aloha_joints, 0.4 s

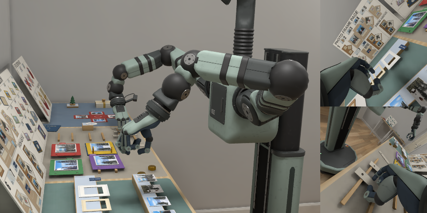R joints 137 64 23 91 56 -54 -154, 384 -378 5, -10 -1 -100, -3 100 -1, 8, tips 14 23 91, 15 52 92, 5 36 61, -8 34 54. L joints 154 68 43 120 66 2 -42, 469 330 134, 1 -1 -100, -100 0 -1, 9, tips 15 -24 91, 15 -55 92, 5 -37 62, -8 -34 55. Torso joints 606. Base. Camera 648 1364 469, -22 -96 -19, -97 22 3
[2.693, 1.178, 0.747, 2.089, 1.144, 0.032, -0.738, 0.11, 0.015, -0.024, 0.091, 0.015, -0.055, 0.092, 0.005, -0.037, 0.062, -0.008, -0.034, 0.055, 2.393, 1.120, 0.408, 1.593, 0.983, -0.946, -2.683, 0.10, 0.014, 0.023, 0.091, 0.015, 0.052, 0.092, 0.005, 0.036, 0.061, -0.008, 0.034, 0.054, 0.606, 0.000, 0.000, 0.000]

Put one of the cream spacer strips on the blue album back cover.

[2.692, 1.178, 0.747, 2.089, 1.144, 0.031, -0.738, 0.11, 0.015, -0.024, 0.090, 0.015, -0.055, 0.092, 0.005, -0.037, 0.062, -0.008, -0.034, 0.055, 2.391, 1.119, 0.408, 1.591, 0.982, -0.946, -2.684, 0.00, 0.014, 0.027, 0.090, 0.015, 0.048, 0.091, 0.005, 0.036, 0.057, -0.008, 0.034, 0.051, 0.605, 0.000, 0.000, 0.000]
